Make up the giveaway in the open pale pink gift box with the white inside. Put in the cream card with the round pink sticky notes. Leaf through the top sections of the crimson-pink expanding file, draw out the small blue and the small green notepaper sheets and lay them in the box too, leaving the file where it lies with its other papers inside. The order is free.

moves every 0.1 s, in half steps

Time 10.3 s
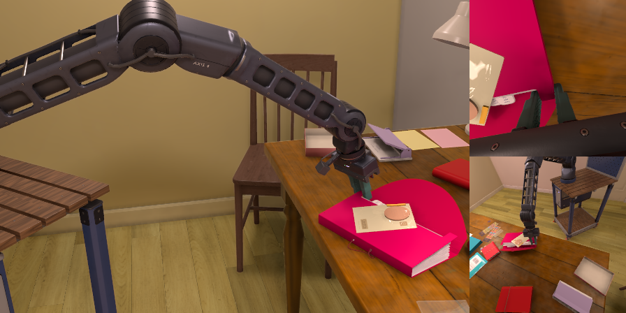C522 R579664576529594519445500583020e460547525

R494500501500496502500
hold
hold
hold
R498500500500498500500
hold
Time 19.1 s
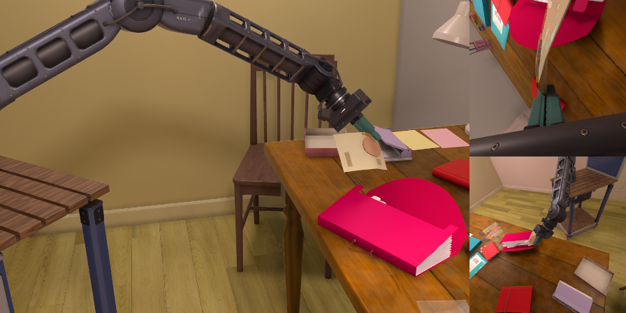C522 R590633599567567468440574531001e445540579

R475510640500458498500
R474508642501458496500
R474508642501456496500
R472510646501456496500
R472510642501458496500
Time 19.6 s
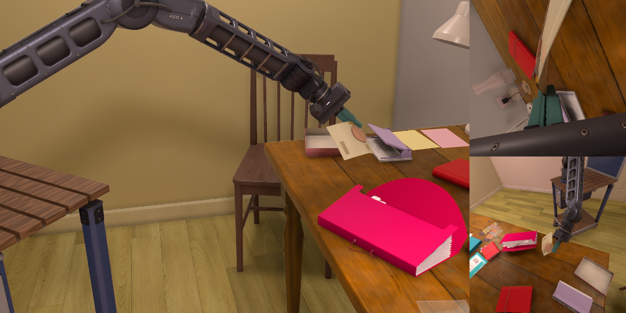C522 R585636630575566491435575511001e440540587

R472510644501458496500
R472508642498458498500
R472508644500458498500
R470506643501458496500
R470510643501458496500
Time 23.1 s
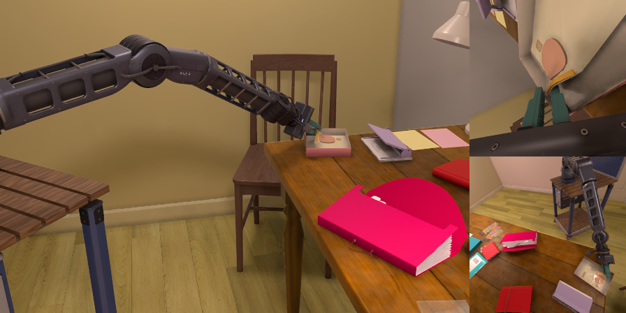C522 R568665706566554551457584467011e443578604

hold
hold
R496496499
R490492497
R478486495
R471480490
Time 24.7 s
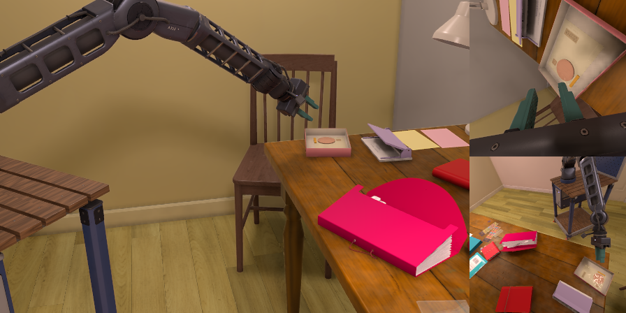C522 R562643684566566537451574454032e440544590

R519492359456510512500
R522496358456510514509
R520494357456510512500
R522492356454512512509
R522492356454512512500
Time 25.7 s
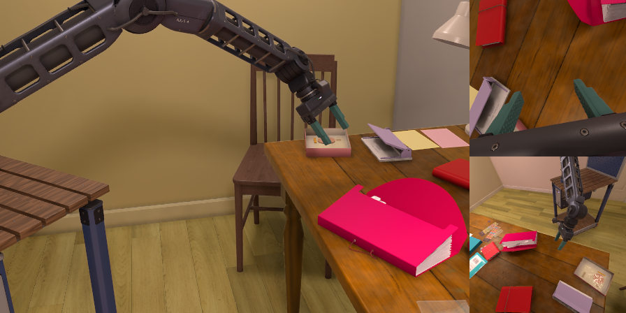C522 R570639621552582475432523430077e447538571

R522488356454512512500
R522486356454512510509
R522486358454512510500
R519484359454512510509
R521484360454512512500
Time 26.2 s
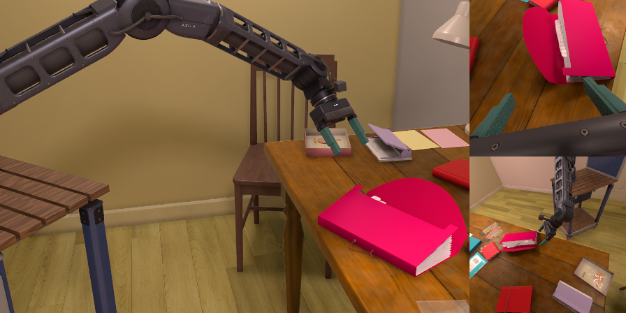C522 R575637590542572445426493434104e450541569

R519486363456510512505
R516496381458508512500
R511512403462506513500
R505536436466502515500
R499554462470500516500
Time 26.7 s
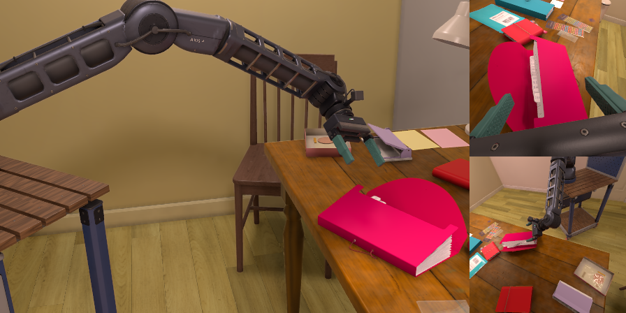C522 R577637565532556423424466444109e454551568

R496568483473498519500e520578515
R495568491475498517500
R497556495482498514500
R496538497486498510500
R498518498
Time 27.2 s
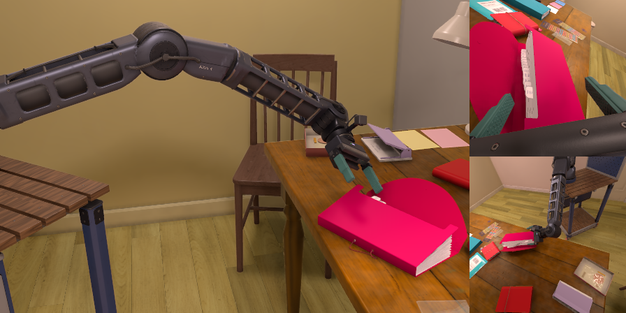C522 R577650563527546415430449450109e458566571

R498510498
hold
hold
R497500492498500502500
R496502483497500504500
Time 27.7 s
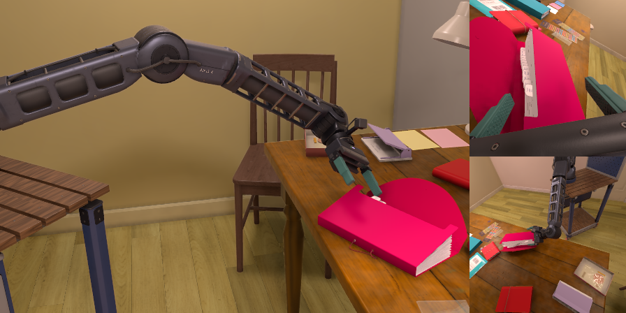C522 R576651562527545415431447451109e458567572

R493504475495500505500
R492504473495498505500
R493500479497498506500
R494490487497500504500
R495478491497502504500
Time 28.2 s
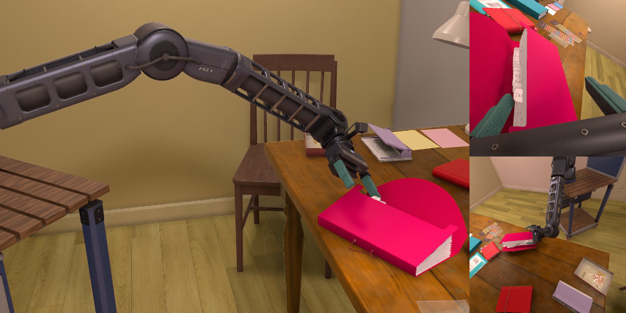C522 R575652558525544414434443452109e458564570

R493466491497502506500
R494460487499502508500
R494464483500504512500
R499482478502508516500
R504502470502510518500
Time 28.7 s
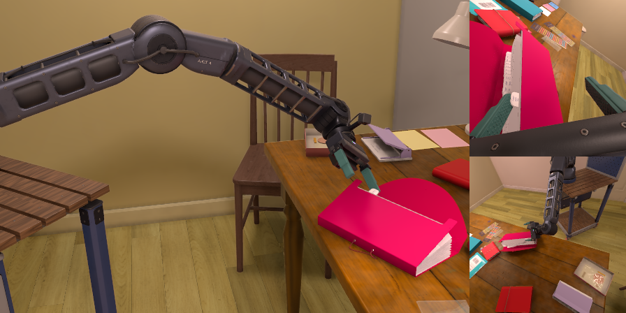C522 R574645555520545413437438454109e458561568

R511518465501512520500
R517524464501512520500
R519526466499514522500
R519522464497512524500
R511514463491508525500
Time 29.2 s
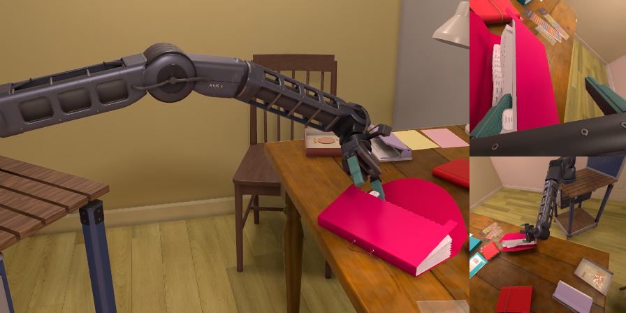C522 R577649548506547412443429459109e463578563

R503508464487504524500
R498504471485500520500
R497500477486496514500
R498498488
R499498494494498503500
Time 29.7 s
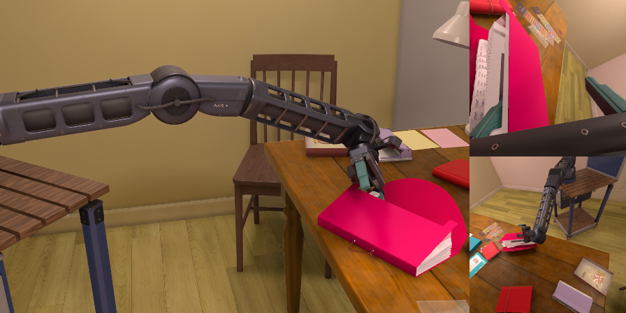C522 R577650541498539408454418466109e464588562

hold
hold
hold
R496496497502500498500
R493490495505498495500
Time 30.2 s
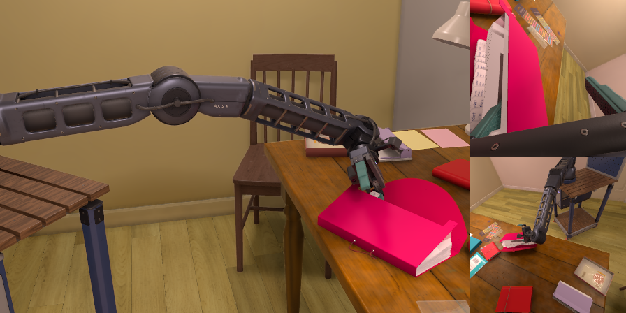C522 R577650541498538407454417467109e464588562

R489482492505498491500
R487480492508498489500
R487486494507502493500
R486494498508508499500
R481504503513520510500
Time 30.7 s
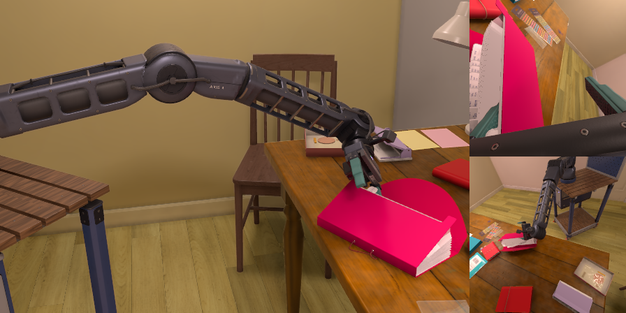C522 R575647540500542409450421464109e463575560

R477508505518530517500
R481512505516528516500
R489512507511518512500
R499508508503506505500
R509504509498498498500
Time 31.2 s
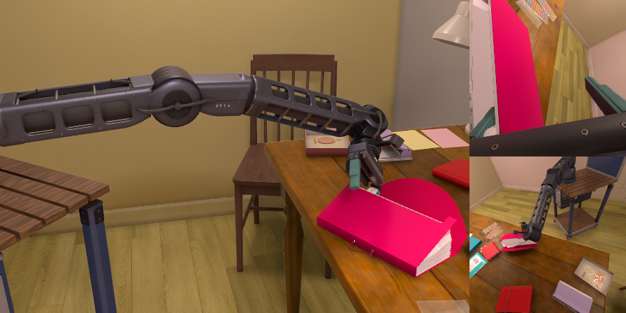C522 R571649541482550415451420464109e465588558

R518502519497492492500
R522502527498488488500
R519500535498488488500
R515498538498488488500
R507498539495488491500
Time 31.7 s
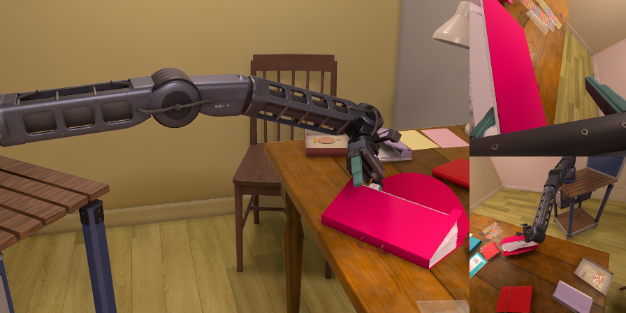C522 R575649546490548413449423463109e464589562

R498496542493486491500
R492496541489482492500
R487494539485480492500
R483496536481476491500
R483496536479472489500
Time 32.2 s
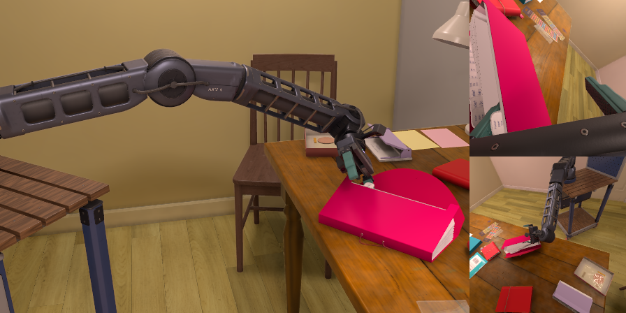C522 R574649555506540409448423463110e461578570

R484496528481474489500e476438531
R487498520487478492500
R492498511493486495500
hold
hold
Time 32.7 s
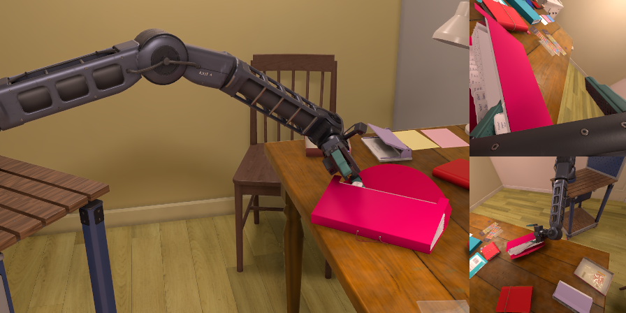C522 R571648560521531407450422463109e457569575

hold
R502498500499500504500
R506498499501498508500
R510500497502494514500
R512500498503492521500
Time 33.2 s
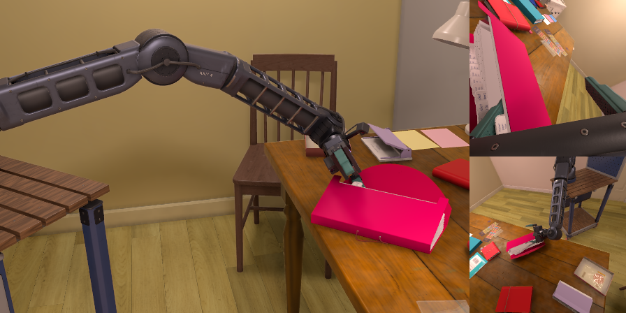C522 R572648559521532408455420461109e457569574

R512500498503492525500
R514498498503492525500
R514498502505492519500
R513498508508494513500
R508498513509496505500
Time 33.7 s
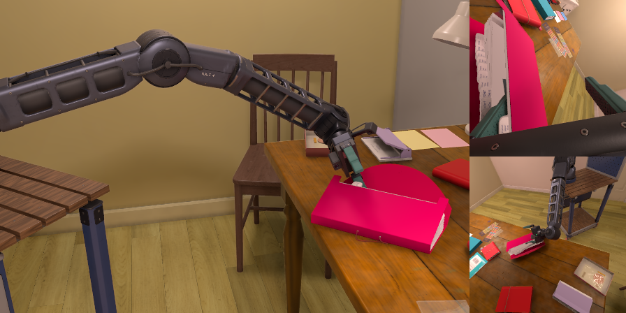C522 R575648560521539410470416456109e458569571

R503498519510498499500
R500498518509500495500
R498498516509500495500
R497500510
hold
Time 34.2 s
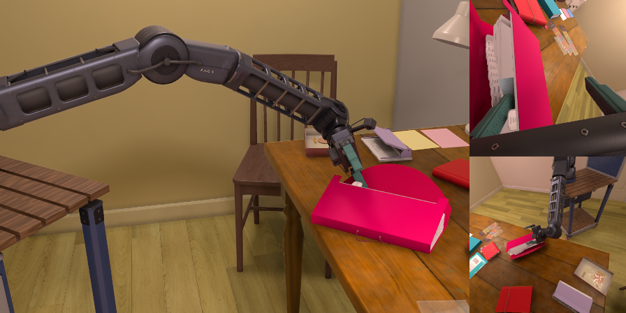C522 R575648563523544413468419451109e458567571

hold
R500500500
hold
R500500500500500498500
R496500501500498498500
R493500505501498496500
R487498508503496496500
R482498512503494494500
